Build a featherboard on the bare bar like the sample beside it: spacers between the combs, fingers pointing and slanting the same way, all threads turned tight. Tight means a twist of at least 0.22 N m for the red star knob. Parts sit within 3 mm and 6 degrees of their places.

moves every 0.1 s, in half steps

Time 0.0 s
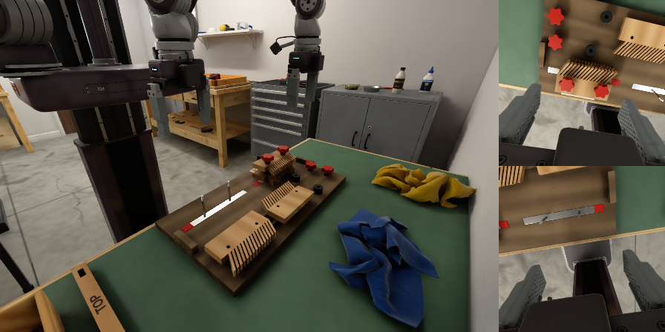C527 R463541364499600500435500424094e428423370 L536537410501600500435500424094e491429429

R497498501 L497498501
B500505500
R498498499 B500518500
B501532500
B501540499
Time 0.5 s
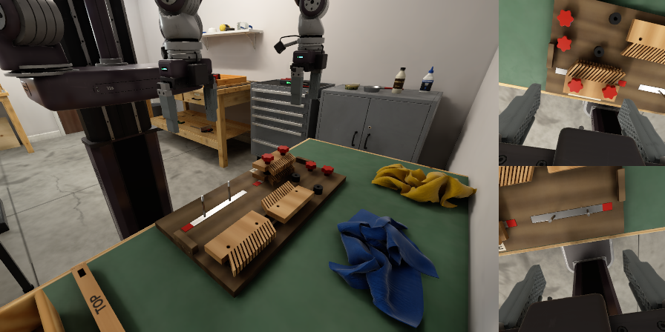C527 R468541370500600501435500424094e433423376 L541536416501600500435501424094e496429434

B501537499
B500526500
hold
hold
L486492487
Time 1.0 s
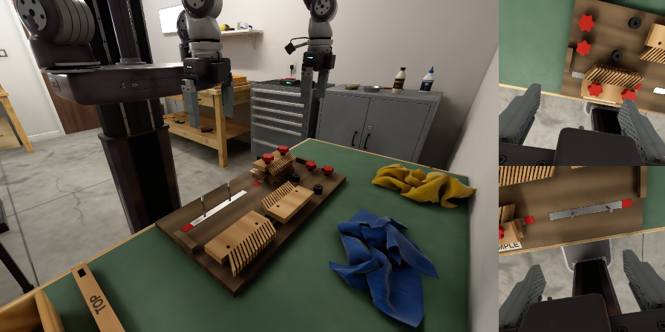C527 R474541377499600500435500424094e440423384 L547536423501600500435500424094e503429442

hold
hold
hold
hold
hold
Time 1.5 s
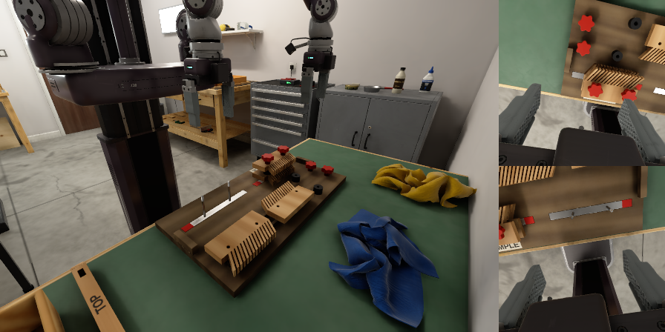C527 R475541378499600500435499424094e440423384 L548537424500600499435500424094e503429443

hold
R495516498501514498500
R498536499501530498500
R499562497501552498500
R497582497501568498500
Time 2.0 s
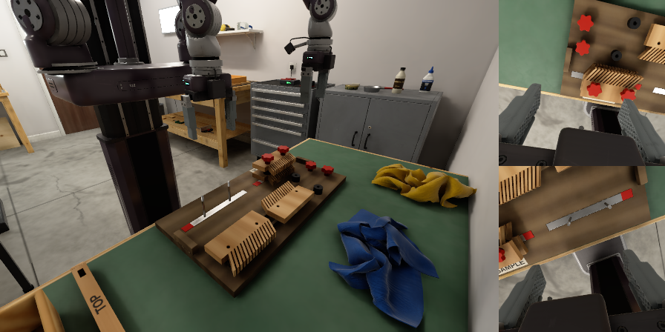C527 R475551377500600501416500446094e445428382 L548537423500600499435500424094e503429442

R494590495500574500500
R494586495500572500500
R493566497501556498500
R495542498499536497500
R496518498499518497500
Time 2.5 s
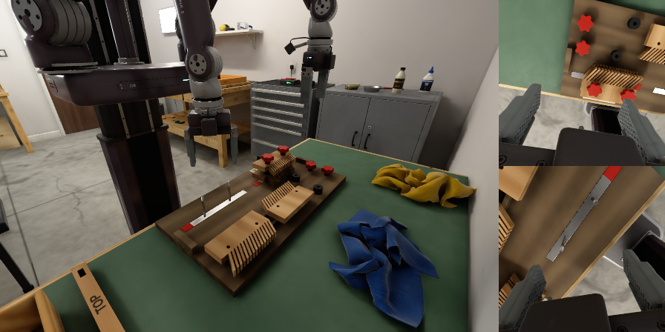C527 R474568376500600500400500492094e456443379 L548537423500600500435500424094e503429443

hold
hold
hold
R497500501
hold
hold
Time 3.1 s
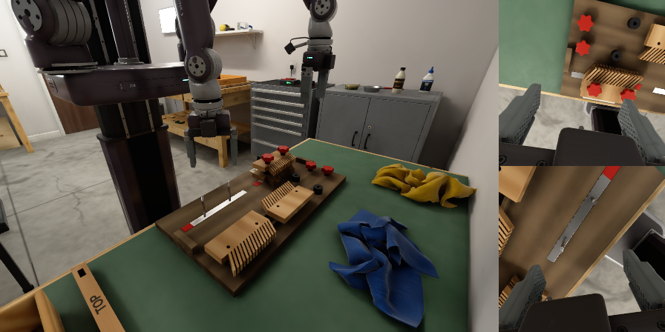C527 R474569376501600500400501494094e456444379 L548537423500600500435500424094e503429443

R496498500
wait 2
R497498501
hold
R502500490500506500500
R511504470500516500500
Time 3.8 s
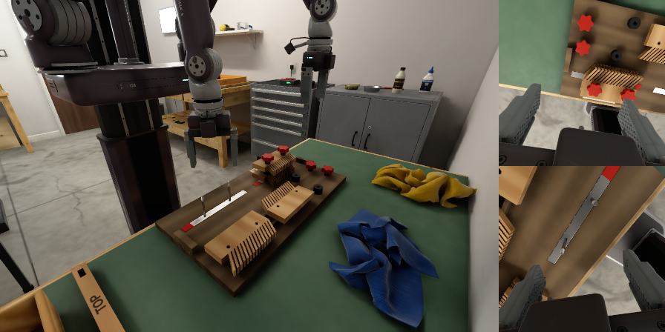C527 R474569375500600500400500498094e456444379 L548537423500600499435500424094e503429443

R525508441500532500500
R540510413500548500500
R549514393500560500500
R554516382500564500500
R549518386498562499500
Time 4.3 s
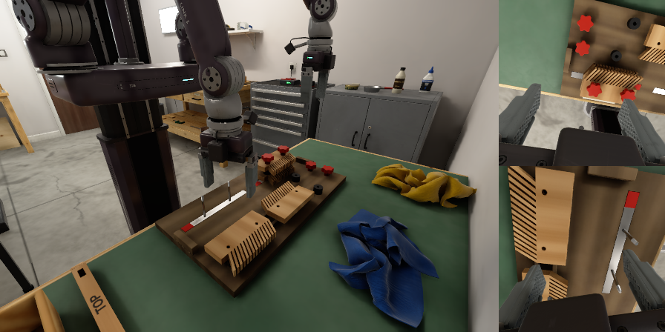C527 R487573349500600501411499545094e458452364 L548537423500600499435500424094e503429443

R544522397498558499500
R534530425498542499500
R517538462498522499500
R505534489
hold
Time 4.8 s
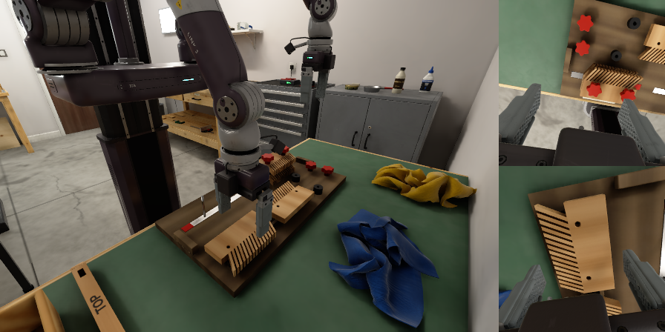C527 R493582336499600501425499567094e459466355 L548537423500600500435500424094e503429443

hold
R498498499
hold
R499512502
R500538504
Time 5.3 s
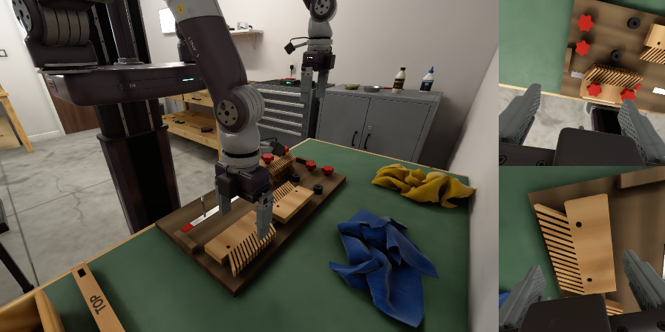C527 R493583336500600501425499566094e459467355 L548537423500600500435500424094e503429443

R500550504
R501544503
R500536500
R497530501
R497520501
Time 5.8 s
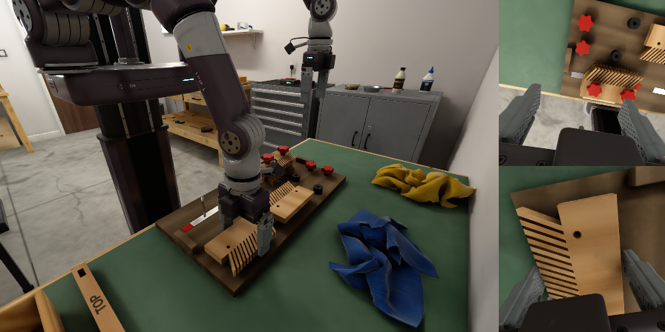C527 R493595337500600501425499566094e461477354 L548537423500600500435500424094e503429443

R498508499
hold
hold
R497498501498500499460
R497498501498500499460
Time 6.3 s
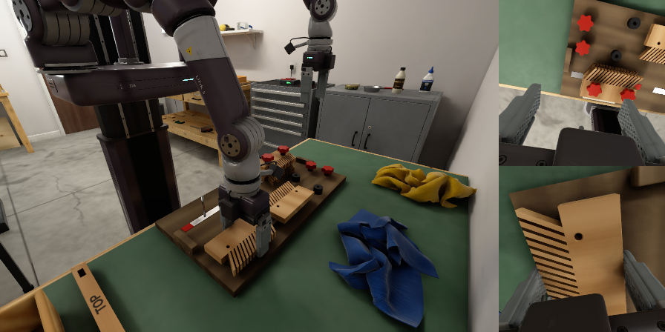C527 R494596337500600500425500566087e461478354 L548537423500600500435500424094e503429443

R497498501500500500460
R497500501500500500490
R498498499500500500490
R497498501500500500490
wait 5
R498498499
hold
R498496499
hold
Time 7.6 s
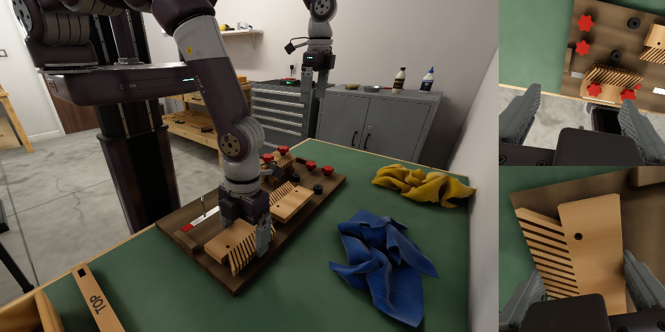C527 R493596336500600500425500566087e461478354 L548537423500600500435500424094e503429443

hold
hold
R497480501 L493516492500500500460
R497458501 L485536480502500501460
R497432503 L476562465502500501460
R491418511 L471584452500500500478
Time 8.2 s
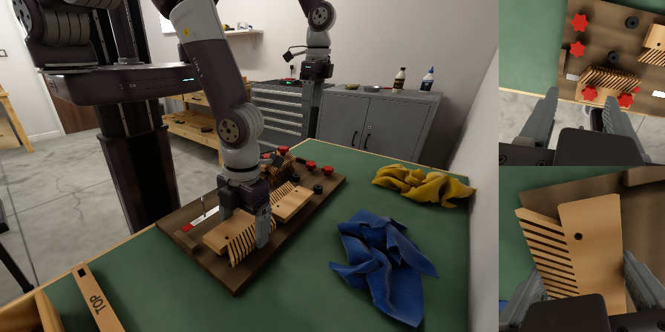C527 R493588337500600500425500566087e460471355 L545545419500600501435500424054e505434438

R476432538 L467596446
R461458566 L466600445
R448480586 L469600447
R443492597 L470600454
R444498595 L479594469
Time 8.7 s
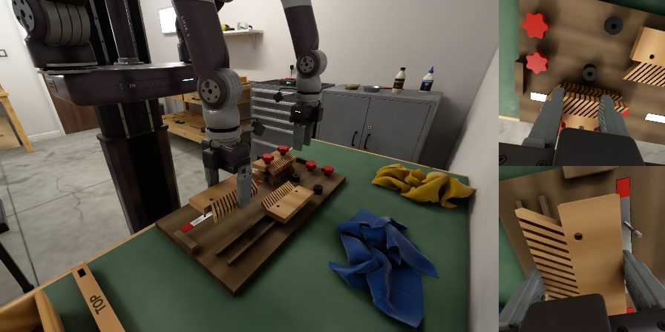C527 R485577352500600499425501567087e459455365 L538569406499600501435500424042e511453424

R449500584 L488584483
R462506560 L494566493
R479512532 L496544498
R492510514 L498524499499502497500
hold
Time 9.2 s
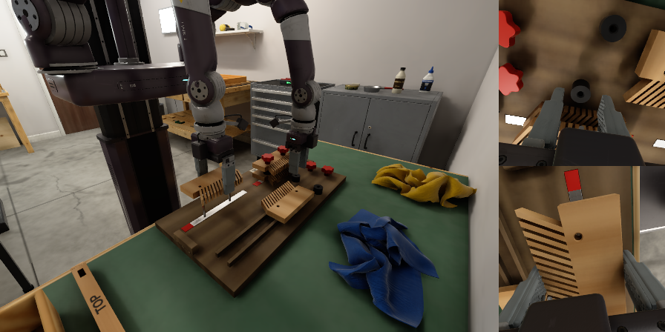C527 R475579368500600500425500566087e460454372 L536588402500600500435500424042e513467419

R497498501501500498500
hold
hold
hold
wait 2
L497496501
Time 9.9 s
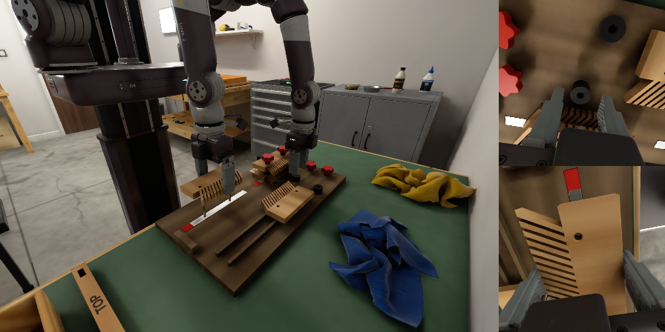C527 R475579368500600500425500566087e460454372 L536588402500600500435500424042e513467419

hold
hold
hold
R498504499
R500510500
R499512502
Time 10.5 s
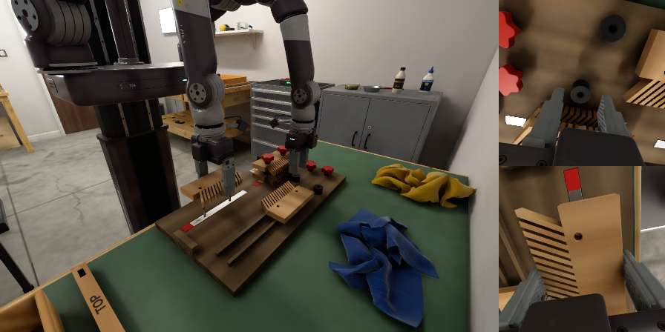C527 R475580367500600500425500566087e460455372 L536588402500600500435500424042e513467420

R499510502
R497510501
R497514501
R497524501
R498532499
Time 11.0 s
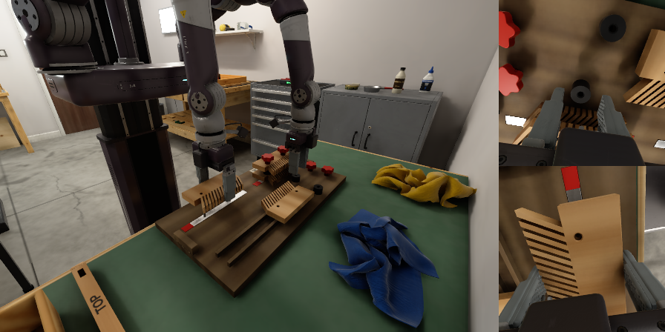C527 R475585368500600500425500566087e462459372 L536588402500600500435500424042e513467420

R498536499
R498538499 L497500501
R497538501 L496516505
R497536501 L495532506
R497526501 L496540505
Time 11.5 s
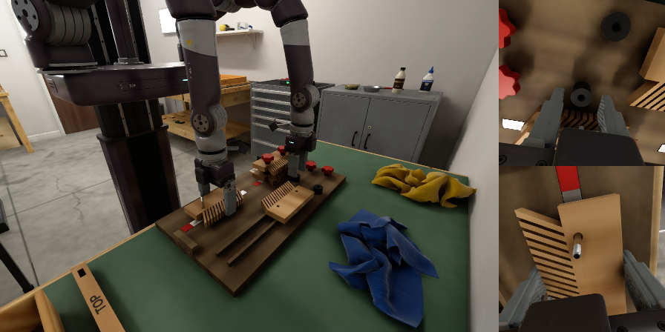C527 R475596368500600500425500566087e464470371 L536591403500600500435500424042e514470419

R498514499 L497536503
L497520501
R497498501
hold
L497498501500500500460
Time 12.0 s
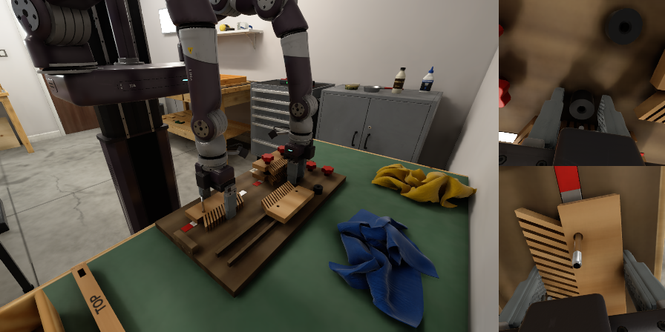C527 R475598368500600500425500566087e464472371 L536597403500600500435500424042e515475419

L497498501500500500460
L498498499500500500460
hold
hold
hold
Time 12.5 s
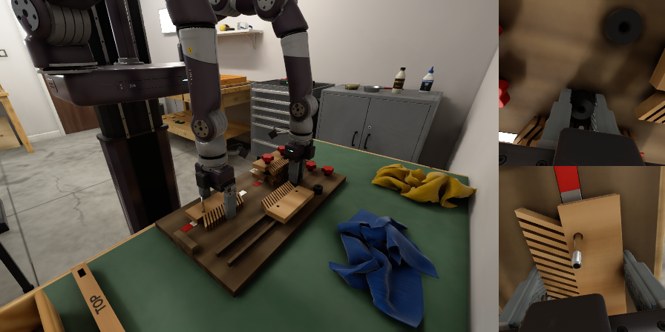C527 R475598368500600500425500566087e464472371 L536597403500600500435500424026e515475419

R500498500500500500510
hold
hold
R497500501
R497488501
R497466501
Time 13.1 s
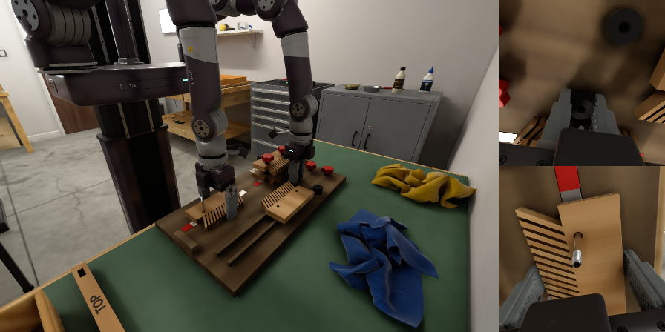C527 R475597368500600500425500566094e464471371 L536597403500600500435500424026e515475419

R498440499
R498414499
R497398501 L497486501
R496394500 L497468501
R496392500 L497444501
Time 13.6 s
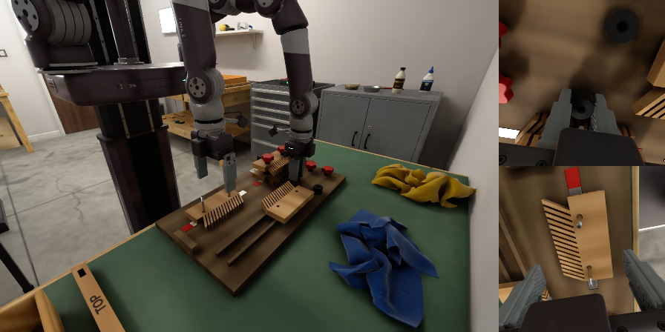C527 R475575368501600500425501566094e458450373 L536594403500600500435500424026e514472419

R495392498501498503500 L496418498
R479408488501486503500 L480416486
R453432472499466502500 L453436468
R425460453500444500500 L427462447
R403482438500424500500 L409482435
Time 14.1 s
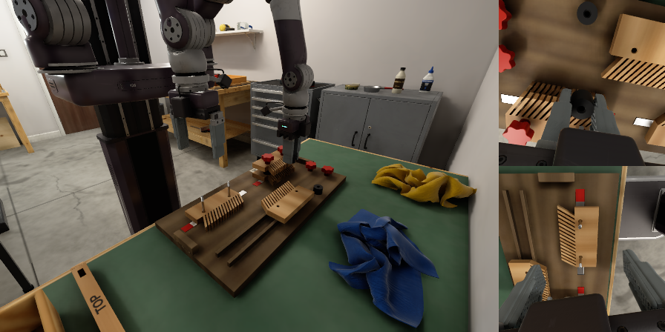C527 R467554362501600500412501547094e443431371 L527577397501600500435501424026e505456416

R391496431499416502500 L401496429
R386500431497414503500 L399500428
R386502431497412501500 L398500430
R387500434499412502500e440494429 L398500430e461502476
R391500435498416504500 L398500430
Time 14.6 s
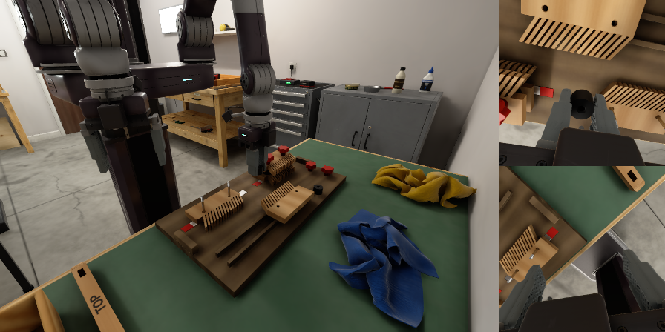C527 R438553344501600501405501469094e427428355 L500576378500600500435500424026e487455403

R396502438497422503500 L398500430
R412502451499436502500e437504460 L400502430
R441498466499454502500e464502488 L407500434e435514464
R464496482497474501500 L423500447
R485496493499488502500 L446500464
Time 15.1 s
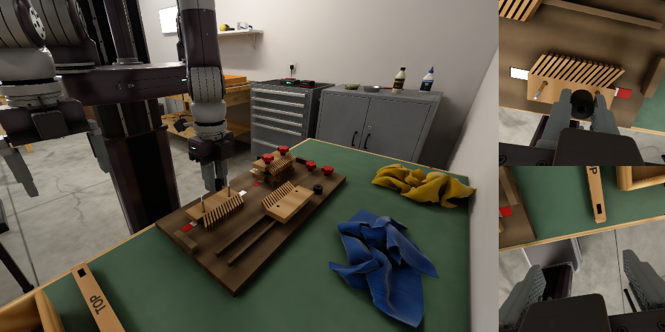C527 R419554332500600500432501426094e413428346 L475576360500600501435501424026e469458393

L470500480
R501500503500500500500 L488498492
hold
hold
L499500502
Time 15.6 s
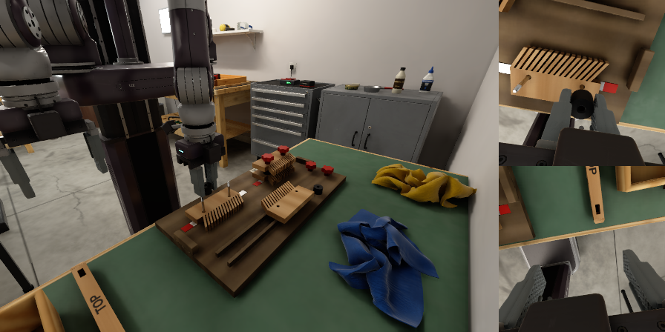C527 R419554332500600501433501425094e413428345 L471576357500600500435500424026e466459392

L490506507
R499498502 L478516514
L477520516
L486518511
L496514505
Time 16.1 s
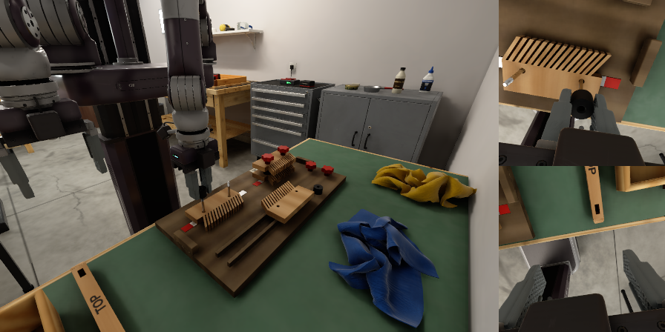C527 R418554332500600501433501426094e412428345 L467580359500600500435500424026e464462391

L501512503
L501518503
L499534502
L500538500
L499540502
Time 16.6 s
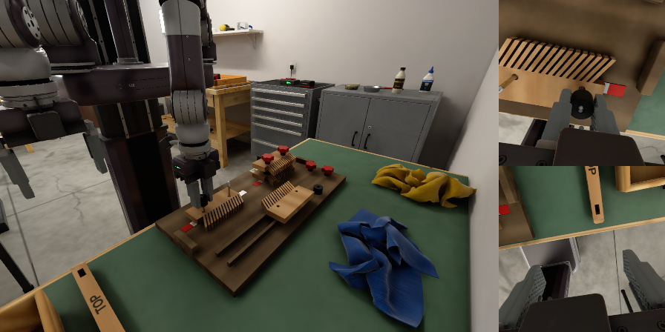C527 R419554332500600501433501425094e412428345 L468587359500600501435500424026e464468390

L499532502
L499520502
L499508502
L499502502
hold
hold
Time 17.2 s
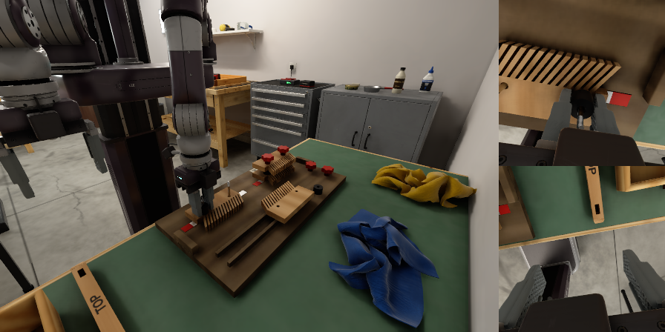C527 R418554332500600501433501425094e412428345 L468593359500600500435500424026e464473389

L499500502501500498516
hold
hold
hold
L501486503
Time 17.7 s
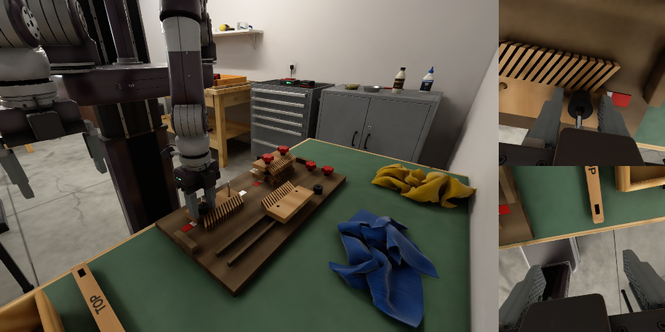C527 R418554332500600501433501426094e412428345 L467593359500600501435501424042e464473389

L501468503
L503444503500498500500
L508424506500496500500
L532428512500490500500
L566454523500480500500
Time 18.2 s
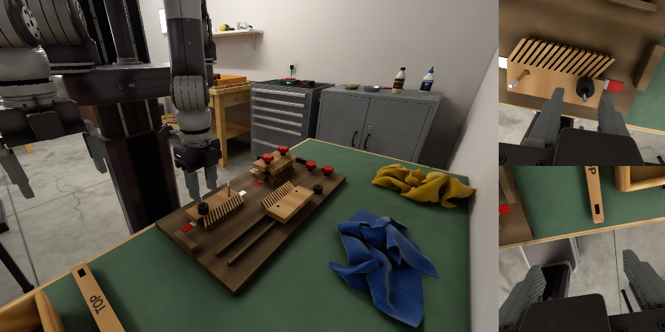C527 R418554332500600501433501425094e412428345 L471578360500600500438500422042e466460393

L594478534500470500500
L610492539500466500500
L613498540500464500500
L615500541501462498500
L617498542501462498500
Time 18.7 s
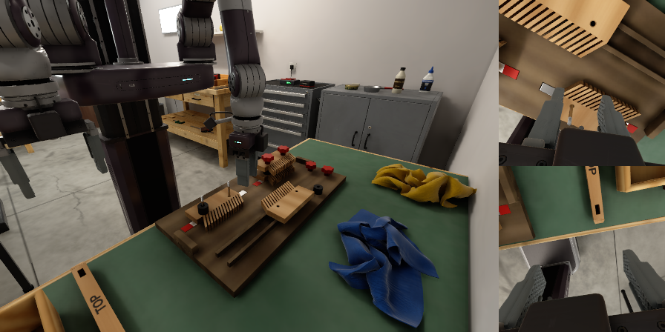C527 R419554332500600501433501425094e412428345 L499576369500600500465500406042e485457400

L617498542501464498500
L618498540501464498500
L616500539501462498500
L618500540501462498500
L615502541501464498500
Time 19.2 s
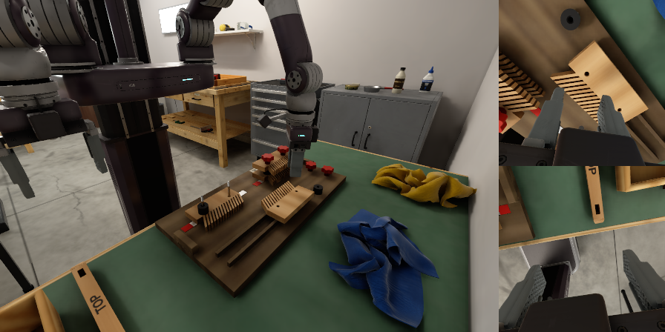C527 R419554332500600501433501426094e412428345 L528575378500600500495500400042e504462410

L598518536501468498500
L572542526499476497500
L542554515499486497500
L516550507
L504534502
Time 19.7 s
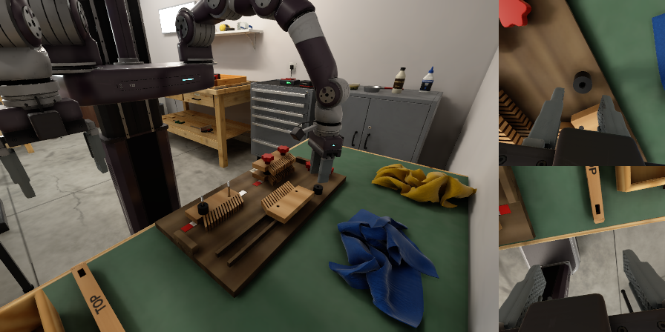C527 R419554332500600501433501426094e412428345 L548585385500600500517500401042e513475414

L499516502
hold
hold
hold
L504516502
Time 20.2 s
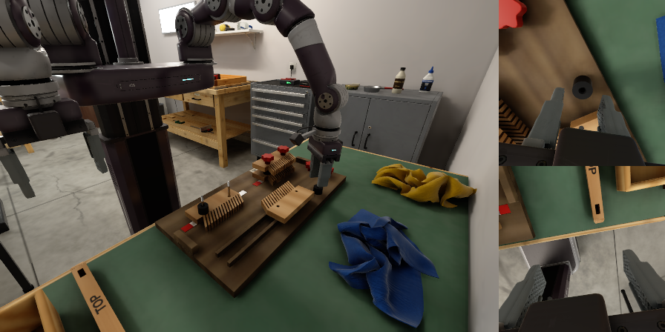C527 R419554332500600501433501426094e412428345 L548588385500600500517500401042e513477414

L505536502
L505542504
L501536503
L499520502
hold
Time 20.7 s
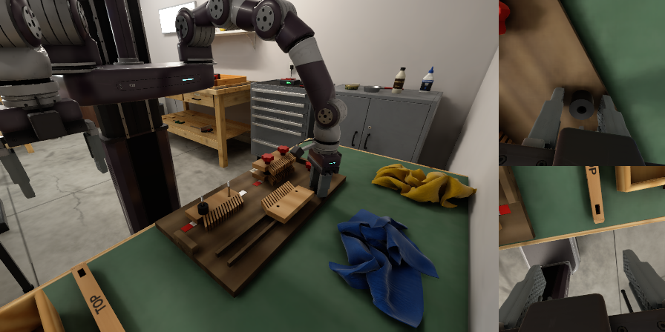C527 R419554332500600501433501425094e412428345 L549597385500600500517500401042e514486414

hold
L499498502500500500460
L499500502500500500460
L499498502500500500460
L499498502
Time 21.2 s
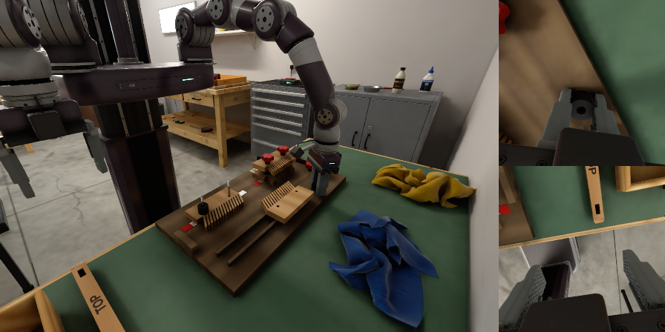C527 R419554332500600501433501425094e412428345 L549597385500600500517500401026e514486414

hold
hold
L499480502
L499456502
L497430501
L489416500
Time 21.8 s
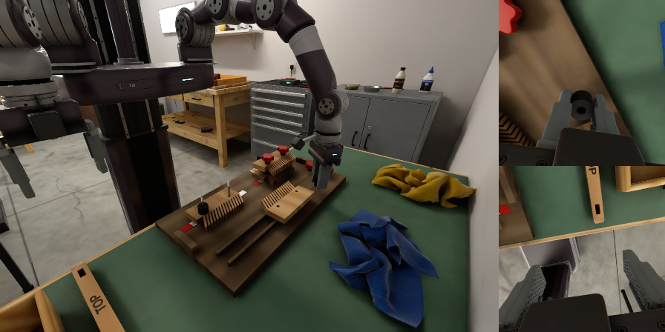C527 R419554332500600501433501426094e412428345 L549589385501600500517500401026e514478414

L462424496500506500500
L432446491502510501500
L404472485501512503500
L387490482501514503500
L380498483499516502500
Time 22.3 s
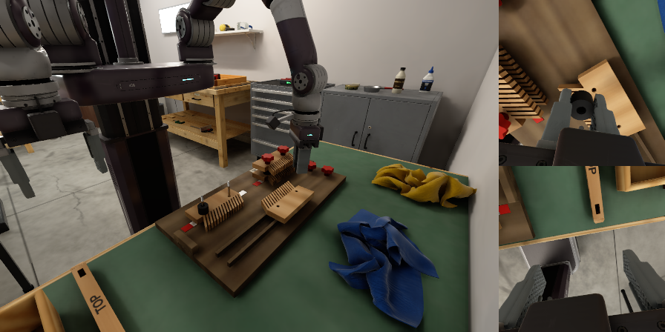C527 R418554332500600501433501426094e412428345 L530577382501600500508500400026e503461410

L380498483499516502500
L378498482499516502500
L380500483501516503500
L387500484501516503500
L397500486499514502500
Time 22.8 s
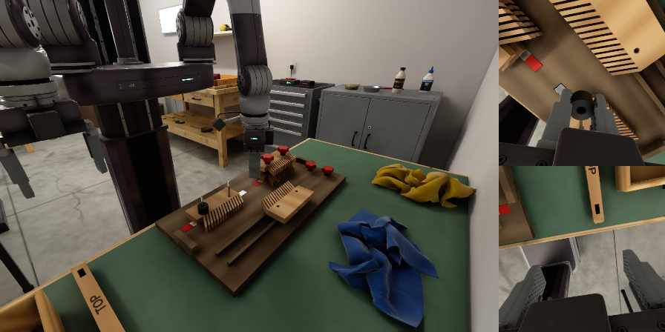C527 R418554332500600501433501425094e412428345 L498577377501600500493500400026e485456402

L421500491499510502500
L448498494500508500500
L474500499
hold
hold
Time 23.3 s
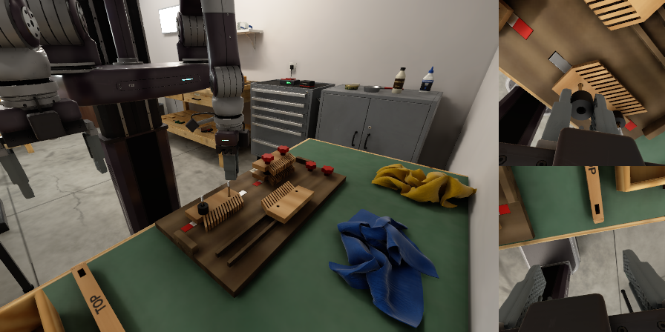C527 R418554332500600501433501425094e412428345 L486577375501600500487500401026e477455399

L499498502
L497500501
L488508503
L480518506499500502500
L484518506
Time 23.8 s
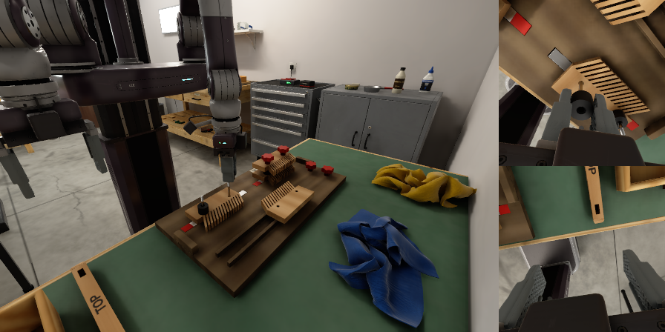C527 R418554332500600501433501426094e412428345 L484579375500600500487500401026e476456398

L494514504
L498512504
L498514504
L499524502
L499536502
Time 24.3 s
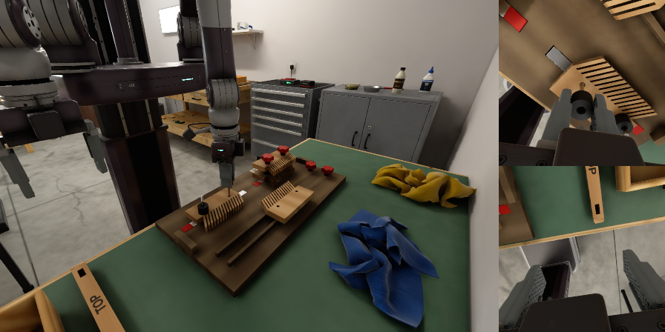C527 R418554332500600501433501425094e412428345 L483584376500600500487500401026e476461397

L499540502
L499538502
L499526502
L499514502
hold
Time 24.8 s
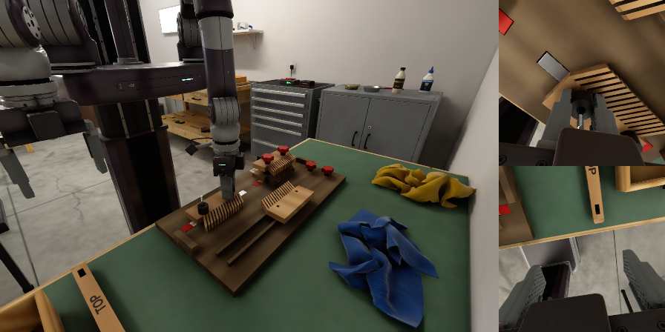C527 R418554332500600501433501425094e412428345 L483592376500600500487500401026e477469395

L499500502
hold
hold
L499498502500500500516
hold
hold
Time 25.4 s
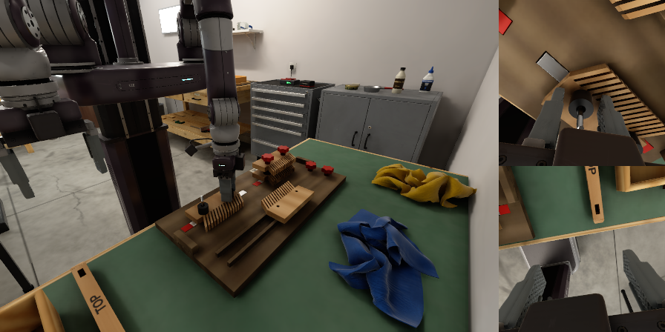C527 R418554332500600501433501426094e412428345 L483593376500600500487500401042e477469395

hold
R510500507500496500500 L501488503
R531504514498486499500 L501470503
R559510525498474499500 L505446504
R589514536500462500500 L512426508
